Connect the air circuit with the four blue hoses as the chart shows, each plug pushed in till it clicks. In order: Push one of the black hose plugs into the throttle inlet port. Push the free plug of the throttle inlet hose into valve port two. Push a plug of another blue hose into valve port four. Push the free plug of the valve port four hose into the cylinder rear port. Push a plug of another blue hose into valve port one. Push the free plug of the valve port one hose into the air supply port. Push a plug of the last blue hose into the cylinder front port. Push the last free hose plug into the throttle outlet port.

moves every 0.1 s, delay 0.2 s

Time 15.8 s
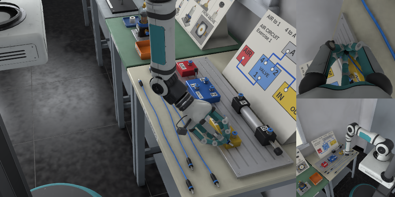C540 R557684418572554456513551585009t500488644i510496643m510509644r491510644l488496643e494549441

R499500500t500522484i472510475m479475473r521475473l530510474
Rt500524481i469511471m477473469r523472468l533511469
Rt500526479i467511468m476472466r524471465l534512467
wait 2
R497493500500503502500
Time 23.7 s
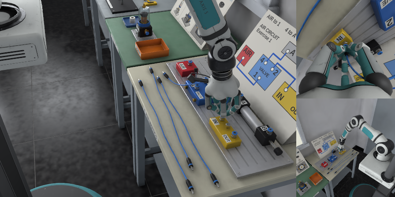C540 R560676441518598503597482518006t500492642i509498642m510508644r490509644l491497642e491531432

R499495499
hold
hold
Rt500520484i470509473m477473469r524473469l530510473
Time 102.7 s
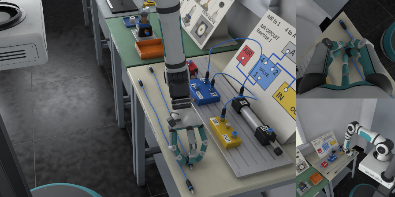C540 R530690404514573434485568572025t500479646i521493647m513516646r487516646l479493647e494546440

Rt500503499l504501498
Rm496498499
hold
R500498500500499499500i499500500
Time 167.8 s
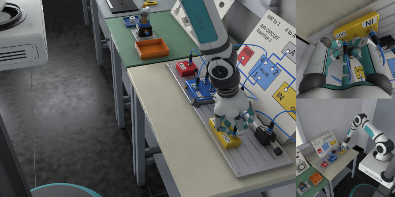C540 R565673422531595504584470546034t500475647i524492647m515520647r485521646l476492647e491527420

R465464493500500501500
R464465492
R464467492
R465470492
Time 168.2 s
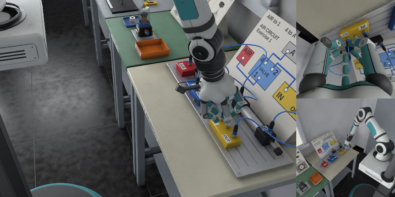C540 R552658419532595504584470546034t500475647i524492647m515520647r485521646l476492647e481510419

R470475493
R477482494
R487491497
hold
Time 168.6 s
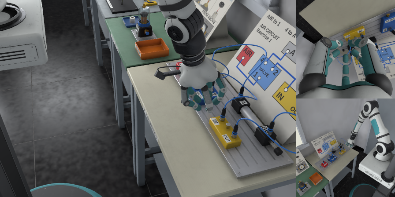C540 R538644416531595504584470546034t500475647i524492647m515520647r485521646l476492647e469496418

R499500499
hold
hold
hold
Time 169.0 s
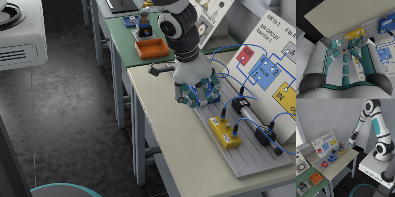C540 R535642416531595504584471546034t500475647i524492647m515520647r485521646l476492647e466493417

hold
hold
hold
hold
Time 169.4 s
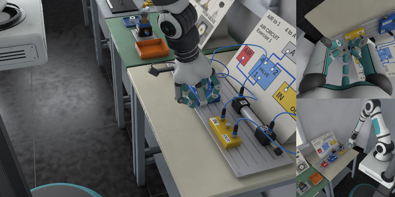C540 R534642416531595504584471546034t500475647i524492647m515520647r485521646l476492647e466493417

hold
hold
hold
hold
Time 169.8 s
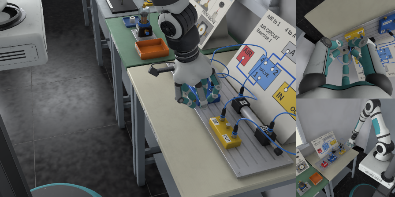C540 R534642416531595504584471546034t500475647i524492647m515520647r485521646l476492647e466493417

hold
hold
hold
hold
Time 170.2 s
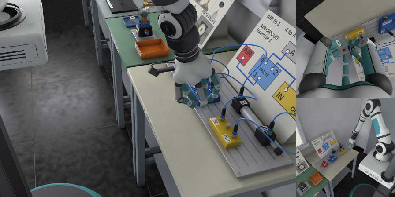C540 R534642416531595504584471546034t500475647i524492647m515520647r485521646l476492647e466493417

hold
hold
hold
hold
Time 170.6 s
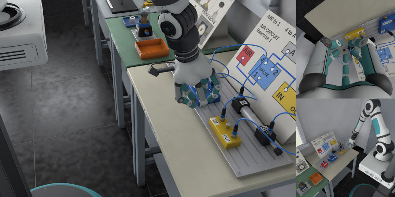C540 R534642416531595504584471546034t500475647i524492647m515520647r485521646l476492647e466493417

done
